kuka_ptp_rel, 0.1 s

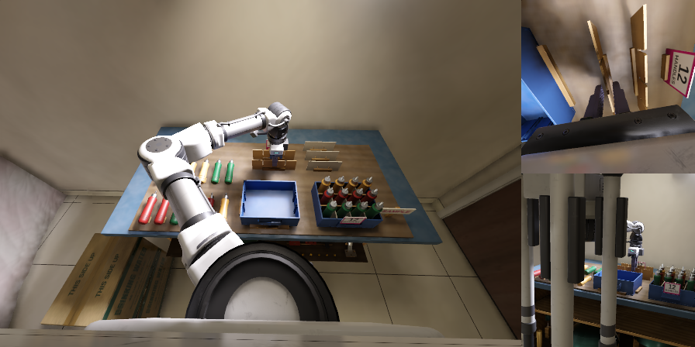R joints -44 89 96 99 -88 -84 35, 755 -49 865, 0 0 -100, 100 0 0, 18. Torso joints 657. Base. Camera 245 1 1441, 61 1 -79, 2 -100 0

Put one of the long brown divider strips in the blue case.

PTP_REL {A1 0.01, A2 -0.06, A3 0.04, A4 0.03, A5 0.06, A6 0.02, A7 -0.04}
